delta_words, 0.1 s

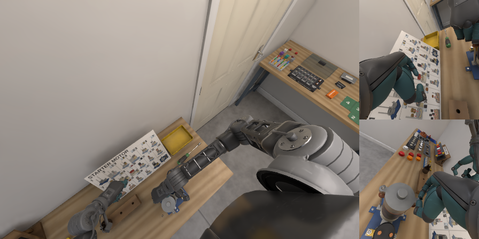R -87 829 -50, 3 100 -6, -88 0 -48, 0, tips 18 36 105, 19 56 108, 6 43 64, -10 41 57. L -287 794 -23, -1 100 0, -36 0 -93, 13, tips 17 -27 106, 18 -67 108, 6 -44 74, -10 -40 66. Base. Camera 1026, 0 90 43, 100 0 0

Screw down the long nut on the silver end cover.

R right 1t501503498i501498498m500501500r500500500 L right 0 open 1t500500500i500500500m500500500r500500499 B500500500
